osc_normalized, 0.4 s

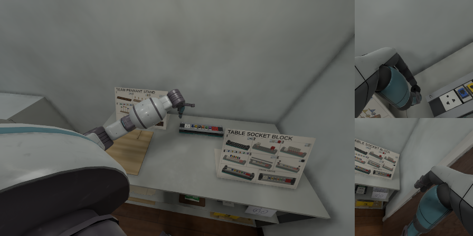R 151 -499 588, 0 0 -100, 100 0 0, 119, tips 21 -14 152, 30 130 154, 6 130 154. L 679 394 133, 1 1 -100, -89 -46 -1, 8, tips 22 -37 153, 24 -76 155, 9 -55 79. Base. Head 34 44. Camera 124 46 731, 59 40 -70, 56 -83 0

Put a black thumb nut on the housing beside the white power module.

[0.000, 0.000, 0.000, 0.000, 0.000, 0.000, -1.00, 0.000, 0.000, 0.000, 0.000, 0.000, 0.000, 0.000, 0.000, 0.000, 0.016, -0.088, -0.237, 0.000, 0.004, -0.030, 1.00, 0.000, 0.000, 0.000, 0.000, 0.000, 0.000, 0.000, 0.000, 0.000, 0.000, 0.000, 0.000, 0.000, 0.000]
